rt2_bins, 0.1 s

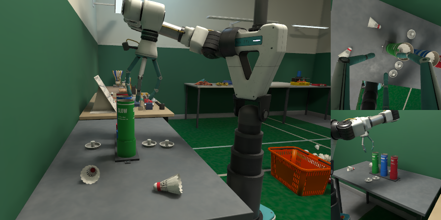R 462 -196 266, 10 -16 -98, -63 -78 6, 77, tips 0 -45 200, 39 22 199, -39 23 199. Base. Camera 876 490 374, -61 -77 -20, -79 62 2

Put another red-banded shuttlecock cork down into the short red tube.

0 131 144 120 124 126 134 142 128 128 128 128 128 128 128 128 128 128 128 128
